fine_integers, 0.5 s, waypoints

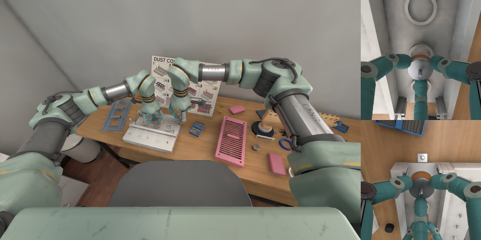R 482 -1 131, 0 0 -100, -71 71 0, 28, tips 0 -21 146, 19 11 146, -19 11 146. L 517 144 67, 0 0 -100, 97 26 0, 28, tips 0 21 145, 20 -11 146, -19 -11 146. Base. Head 0 52. Camera 103 2 592, 61 0 -79, 0 -100 0
48168,-133,13067,-12037,29008,-64,2756,0,-2090,14552,1938,1074,14559,-1947,1085,14558,51747,14443,6675,19142,24893,-11,2811,0,2130,14539,1994,-1078,14569,-1933,-1090,14561,0,0,0,-7,9055

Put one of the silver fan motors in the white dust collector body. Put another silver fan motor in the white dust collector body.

48174,150,13079,-12027,28992,-44,1264,0,-1070,14112,534,333,13874,-541,343,13876,51628,14522,4983,19044,24966,-16,1307,0,1207,14154,538,-329,13829,-463,-452,13866,-6,-2,1,-11,9054
